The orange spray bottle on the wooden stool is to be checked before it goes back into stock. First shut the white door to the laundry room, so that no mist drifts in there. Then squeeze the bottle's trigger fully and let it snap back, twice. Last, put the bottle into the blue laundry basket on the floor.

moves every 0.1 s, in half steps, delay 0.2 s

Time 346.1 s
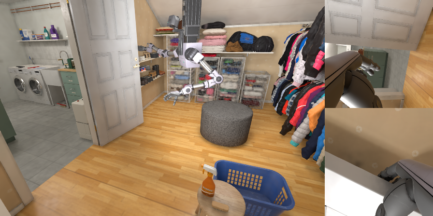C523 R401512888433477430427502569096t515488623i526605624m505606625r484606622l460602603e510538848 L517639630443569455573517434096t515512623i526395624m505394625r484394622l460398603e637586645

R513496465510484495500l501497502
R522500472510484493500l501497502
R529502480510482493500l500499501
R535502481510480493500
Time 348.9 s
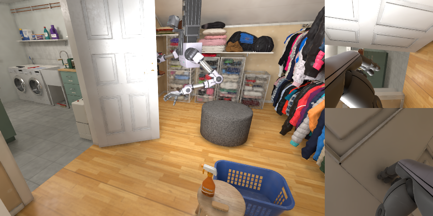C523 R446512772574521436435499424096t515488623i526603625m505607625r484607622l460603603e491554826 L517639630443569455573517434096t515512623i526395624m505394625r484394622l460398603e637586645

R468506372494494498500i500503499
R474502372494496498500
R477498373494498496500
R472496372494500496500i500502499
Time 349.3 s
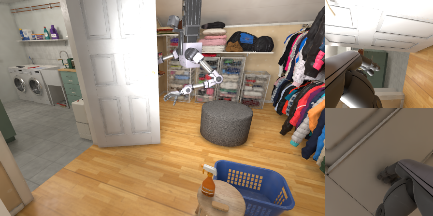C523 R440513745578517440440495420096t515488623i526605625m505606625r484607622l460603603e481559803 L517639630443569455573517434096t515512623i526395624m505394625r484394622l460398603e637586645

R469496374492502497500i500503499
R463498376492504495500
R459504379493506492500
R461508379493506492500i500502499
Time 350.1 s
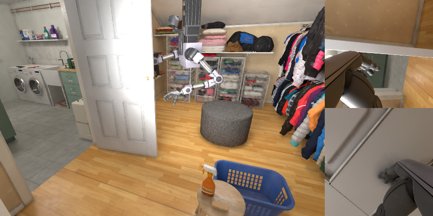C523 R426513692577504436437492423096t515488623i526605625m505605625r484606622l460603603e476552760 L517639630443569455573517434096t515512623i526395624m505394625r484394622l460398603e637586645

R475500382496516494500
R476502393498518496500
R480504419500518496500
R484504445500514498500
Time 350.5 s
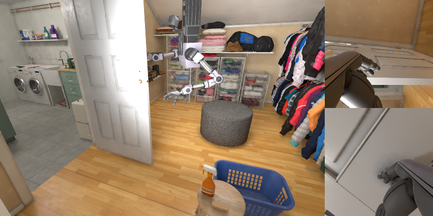C523 R421512666571498430430492429096t515488623i526605625m505606625r484606622l460603603e477541746 L517639630443569455573517434096t515512623i526395624m505394625r484394622l460398603e637586645

R490504471500510498500
R493502490
hold
hold
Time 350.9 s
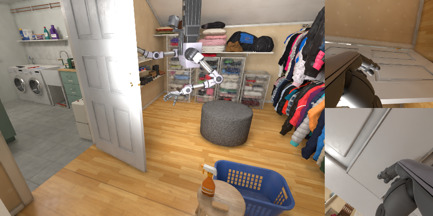C523 R418513655565497424424493435096t515488623i526604625m505607625r484606622l460603603e479534740 L517639630443569455573517434096t515512623i526395624m505394625r484394622l460398603e637586645

hold
hold
hold
hold
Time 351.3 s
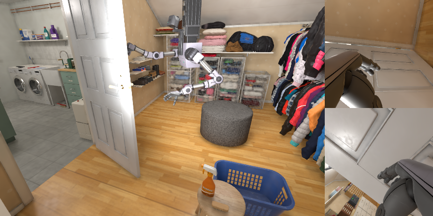C523 R418513655565497424424493436096t515488623i526604625m505607625r484606622l460603603e479534740 L517639630443569455573517434096t515512623i526395624m505394625r484394622l460398603e637586644

R493498509500504504500
R484496521503508508500
R469498542507518516500
R457504565512528521500
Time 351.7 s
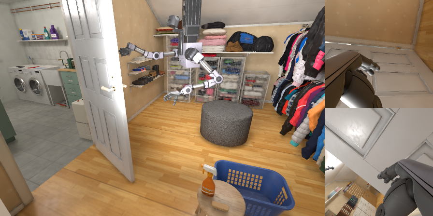C523 R417513657563498423423492437096t515488623i526604625m505607625r484606622l460603603e479535740 L517639630443569455573517434096t515512623i526395624m505394625r484394622l460398603e637586644

R449508592514538527500
R444506612516548533500
R449506622516554533500
R456506632515560535500
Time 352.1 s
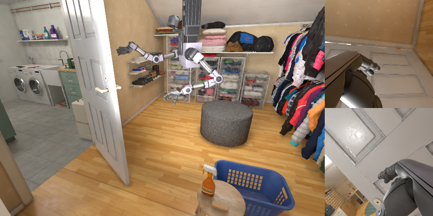C523 R407514672543515411413482455096t515488623i526604625m505607625r484606622l460603603e479545745 L517639630443569455573517434096t515512623i526395624m505394625r484394622l460398603e637586644

R468506635512562533500
R478504632508562531500
R490504629508562531500
R500504630508562531500
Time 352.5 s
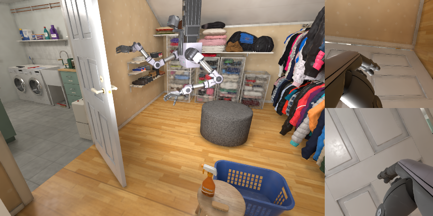C523 R396516699496530405407463492096t515488623i526604625m505607625r484606622l460603603e482563751 L517639630443569455573517434096t515512623i526395624m505394625r484394622l460398603e637586644

R512508631508562529500
R522510633510564527500
R534514634512566527500
R544518627516564525500
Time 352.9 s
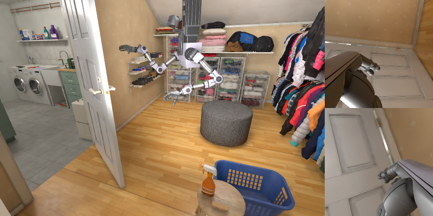C523 R395517728448529420423443529096t515488623i526604625m505607625r484606622l460603603e490578755 L517639630443569455573517434096t515512623i526395624m505394625r484394622l460398603e637586644

R555522626520564525500
R565522616524562520500
R576522611527562518500
R588522602531562516500
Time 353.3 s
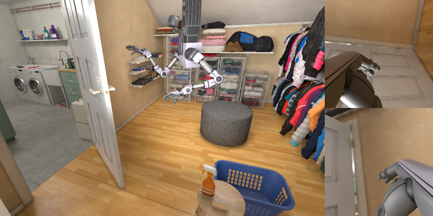C523 R404520757414524456454426550096t515488623i526604625m505607625r484606622l460603603e502592758 L517639630443569455573517434096t515512623i526395624m505394625r484394622l460398603e637586644

R597518589535562513500
R604514575539560513500
R606508554541554513500
R605504540541550511500
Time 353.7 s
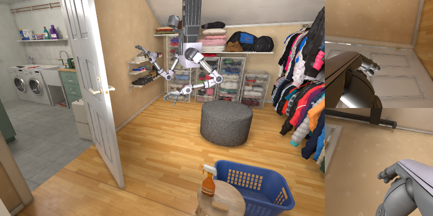C523 R423524779402518503485412545096t515488623i526604625m505607625r484606622l460603603e517603762 L517639630443569455573517434096t515512623i526395624m505394625r484394622l460398603e637586644

R590498521537542509500
R571496509533532508500
R546498501523520506500
R526500498514512505500
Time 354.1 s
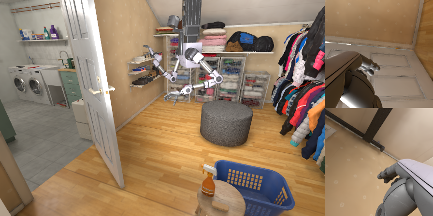C523 R445523788408504539504402520096t515488623i526604625m505607625r484606622l460603603e532611771 L517639630443569455573517434096t515512623i526395624m505394625r484394622l460398603e637586644

R510500497
R502500500
hold
hold
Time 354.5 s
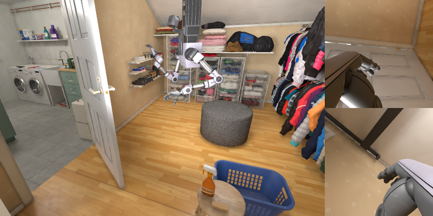C523 R450522788412497547508401510096t515488623i526604625m505607625r484606622l460603603e538612776 L517639630443569455573517434096t515512623i526395624m505394625r484394622l460398603e637586644

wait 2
B501499502
B505495509
B510489519
B515483530
B520478539
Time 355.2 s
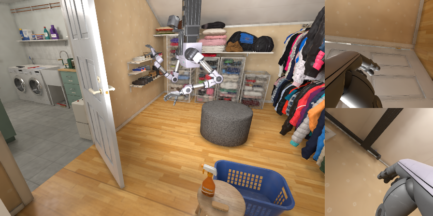C523 R449523787411498545508401510096t515488623i526604625m505607625r484606622l460603603e537612776 L517639630444569455574517435096t515512623i526395624m505394625r484394622l460398603e637586646

B525473548
B529469556
B533465564
B537461571
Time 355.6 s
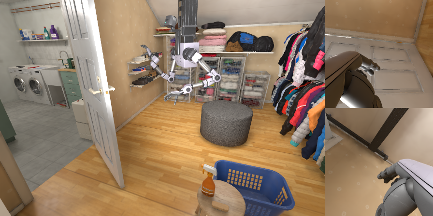C523 R433523780407498536507401511096t515488623i526604625m505607625r484606622l460603603e522612778 L518639631449569449580517443096t515512623i526395624m505394625r484394622l460398603e636586660

B539459575
B542457580
B543456582
B544456583
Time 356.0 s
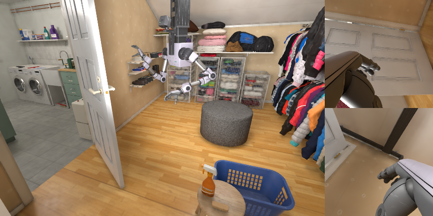C523 R406523762401498516504401512096t515488623i526604625m505607625r484606622l460603603e494612778 L519639633460569440590518460096t515512623i526395624m505394625r484394622l460398603e630586685

B544455583
B544456582
B541458579
B538460573
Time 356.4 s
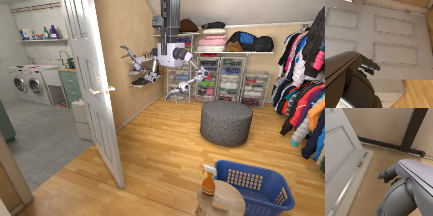C523 R380523734400498492501401513096t515488623i526604625m505607625r484606622l460603603e461612770 L521639636476569432597518483096t515512623i526395624m505394625r484394622l460398603e615586713

B535463568
B532467561
B528470554
B524474547
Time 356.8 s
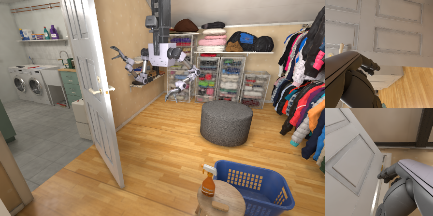C523 R362522704405498470498401513096t515488623i526604625m505607625r484606622l460603603e433612757 L521639639491569428598518505096t515512623i526395624m505394625r484394622l460398603e596586735

B519479538
B514485527
B508490517
B503495508
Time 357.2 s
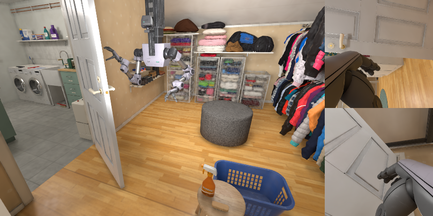C523 R354522682410498457497401513096t515488623i526604625m505607625r484606622l460603603e417612745 L521639641502569428597518519096t515512623i526395624m505394625r484394622l460398603e582586746

B499496506
B497492512
B495484523
B494476534
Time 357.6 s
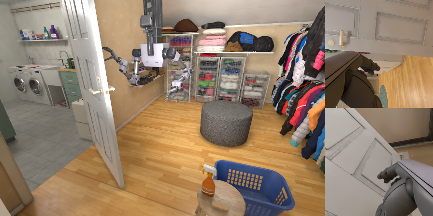C523 R353523677411498454496401512096t515488623i526604625m505607625r484606622l460603603e414612742 L522639641504569428596517522096t515512623i526395624m505394625r484394622l460398603e578586749

B493470543
B492464552
B491459560
B489454567
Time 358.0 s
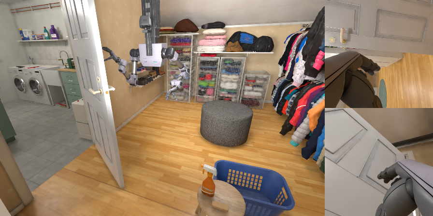C523 R353523672416498446495401512096t515488623i526604625m505607625r484606622l460603603e407612742 L524639652511569429593517531096t515512623i526395624m505394625r484394622l460398603e570586764

B489451570
B489448575
B488444580
B488442583
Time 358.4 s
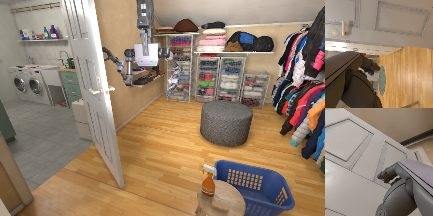C523 R353523660428498431493401511096t515488623i526604625m505607625r484606622l460603603e393612740 L525639673524569432586517548096t515512623i526395624m505394625r484394622l460398603e549586792

B488442584
B488443582
B488444580
B488445578
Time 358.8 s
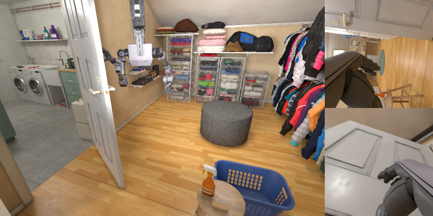C523 R356523646446498416490401509096t515488623i526604625m505607625r484606622l460603603e376612733 L520639700539569440572518567096t515512623i526395624m505394625r484394622l460398603e515586821

B489449573
B490452570
B490457563
B491462556
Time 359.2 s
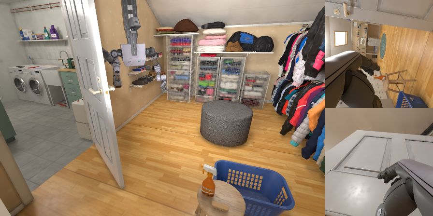C523 R363523634467498406489401506096t515488623i526604625m505607625r484606622l460603603e362612723 L509639723552569450555518582096t515512623i526395624m505394625r484394622l460398603e477586841

B492467549
B493474538
B494479530
B496487519
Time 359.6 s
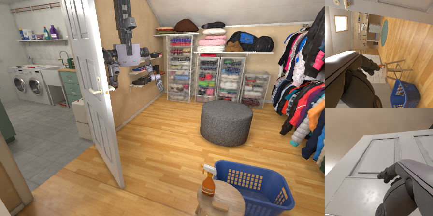C523 R369523626483498401488401504096t515488623i526604625m505607625r484606622l460603603e354612713 L498639739560569460540518590096t515512623i526395624m505394625r484394622l460398603e447586849

B498493510
hold
hold
R496500494502506502500e484486501 Le494492494
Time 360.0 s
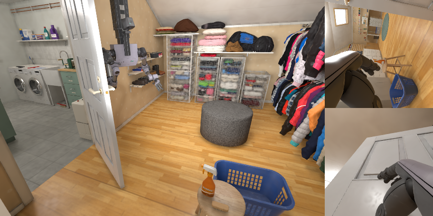C523 R372522623490498401488401504096t515488623i526604625m505607625r484606622l460603603e351612709 L494639744563569464534518592096t515512623i526395624m505394625r484394622l460398603e435586851

R491498489502512506500
R482498479505522512500
R478500470509530513500
R476496468511532513500
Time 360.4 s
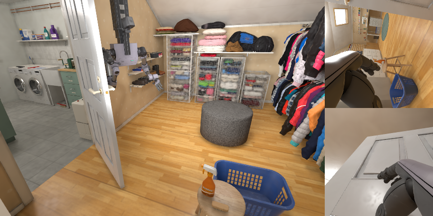C523 R371522622486498401489401503096t515488623i526604625m505607625r484606622l460603603e349610709 L494639744563569464534517592096t515512623i526395624m505394625r484394622l460398603e434585850

R478496472511528513500
R480498475511524511500
R482498479509522509500
R485498483507518508500
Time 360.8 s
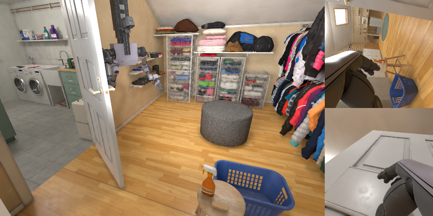C523 R365522616465503406500400497096t515488623i526604625m505607625r484606622l460603603e350608701 L494639744563569464534517592096t515512623i526395624m505394625r484394622l460398603e434585850

R485498485507516508500
R487500485506514506500
R487498485506514506500
R487498485506512506500
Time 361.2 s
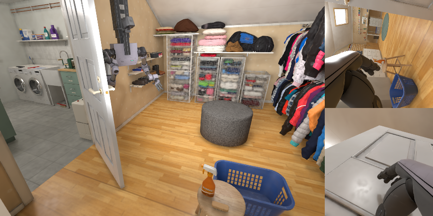C523 R361522612452505412505401491096t515488623i526604625m505607625r484606622l460603603e350607696 L494639744563569464534517592096t515512623i526395624m505394625r484394622l460398603e434585850

R487500485506512506500
R487498485506514506500
R487498485506514506500
R485498483508514505500
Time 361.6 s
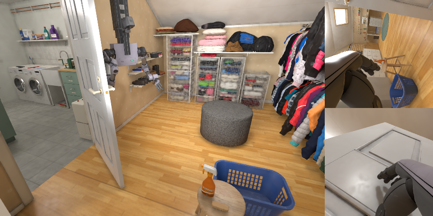C523 R358522609444507417508401486096t515488623i526604625m505607625r484606622l460603603e350605692 L494639744563569464534517592096t515512623i526395624m505394625r484394622l460398603e434585850

R483498481508514503500
R478498474508514503500
R476498470510516503500
R471500462510518503500
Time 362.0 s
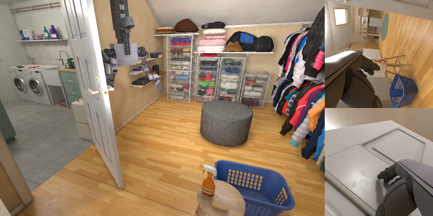C523 R355521606435509424510403480096t515488623i526604625m505607625r484607622l460603603e349603687 L494639744563569464534517592096t515512623i526395624m505394625r484394622l460398603e434585850

R467500456510518503500
R456498451510518501500
R446498446508518497500m500499501
R435498439506518496500
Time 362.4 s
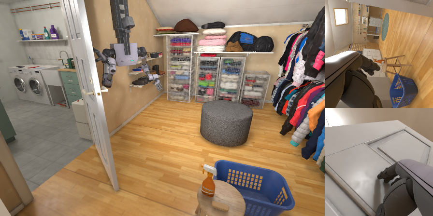C523 R348521599426511434510404473096t515488623i526604625m505607625r484606622l460603603e346598680 L494639744563569464534517592096t515512623i526395624m505394625r484394622l460398603e434585850

R425498437506518494500
R417496440506518494500
R413496442504516496500m500499500
R410496445504514498500
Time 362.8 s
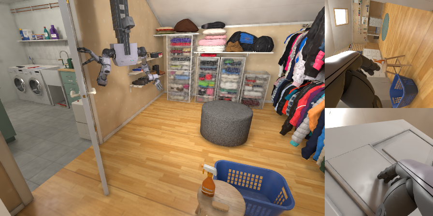C523 R335521587418515445504405468096t515488623i526604625m505606625r484606622l460603603e337591670 L494639744563569464534518592096t515512623i526395624m505394625r484394622l460398603e434585850

R410498449506514500500
R408498453506514500500m500501500
R407498459504514500500
R401498465502514500500
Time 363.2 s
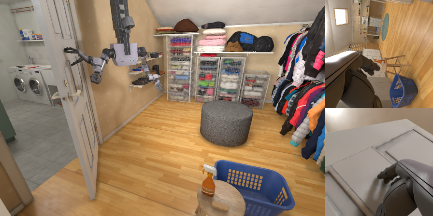C523 R316520576412518455498407464096t515488623i526604625m505605625r484606622l460603603e325581663 L494639744563569464534518592096t515512623i526395624m505394625r484394622l460398603e434585850

R400498471502514500500
R398500477504514498500
R398500483504514498500
R397500488504514498500
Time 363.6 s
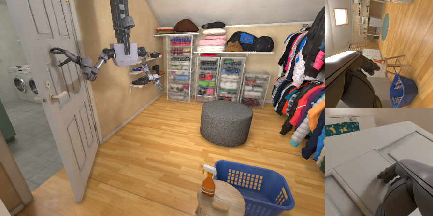C523 R295520569408519465494407463096t515488623i526604625m505606626r484606622l460603603e314573660 L494639744563569464534518592096t515512623i526395624m505394625r484394622l460398603e434585850

R397500490504512498500
R395498494504512498500
R395498496504510500500
R396498500504510500500
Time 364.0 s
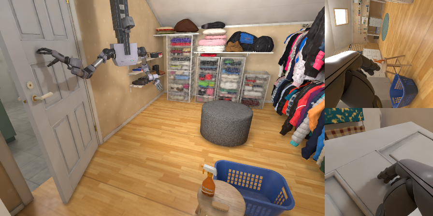C523 R273520566405522476489408461096t515488623i526604625m505606626r484607622l460603603e305566660 L494639744563569464534517592096t515512623i526395624m505394625r484394622l460398603e434585850

R396500506504510498500
R394500510504512498500
R397500514506512498500
R403500515506512494500
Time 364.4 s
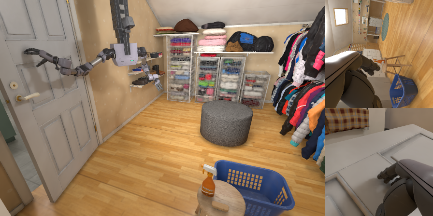C523 R251520566404523484485410460096t515488623i526604625m505606626r484607622l460603603e298559661 L494639744563569464534517592096t515512623i526395624m505394625r484394622l460398603e434585850

R413500518506510494500
R427500517504508494500
R437498517502506496500
R447496516500504496500
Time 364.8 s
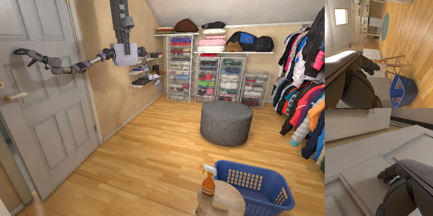C523 R230520570404526493479412458096t515488623i526604625m505606626r484606622l460603603e293552661 L494639744563569464534518592096t515512623i526395624m505394625r484394622l460398603e434585850

R455494517
R463496515
R467500512
R471502512500502500500
